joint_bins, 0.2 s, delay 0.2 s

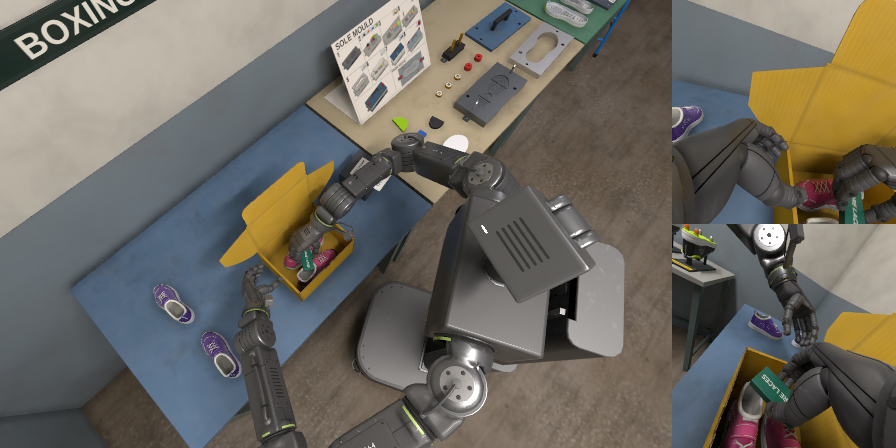R joints 43 36 -57 119 50 -60 26, 449 0 131, -4 26 -97, 70 70 16, 26, tips 13 17 105, 17 58 105, 4 55 105, -10 52 102, -23 53 92. L joints 76 55 -95 104 105 -21 41, 520 81 163, -23 -79 -57, -97 20 13, 49, tips 12 -8 105, 18 -70 106, 3 -70 106, -10 -71 103, -23 -72 92. Torso joints 732. Base. Camera 280 266 1084, 12 -38 -92, -95 -31 1

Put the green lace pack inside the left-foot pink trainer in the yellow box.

127 124 124 120 128 128 122 35 127 131 127 129 127 128 128 128 128 128 128 128 128 128 128 128 128 128 128 128 128 128 157 128 128 128 128 128 128 128 128 128 128 128 128 128 128 128 128 128 128 128
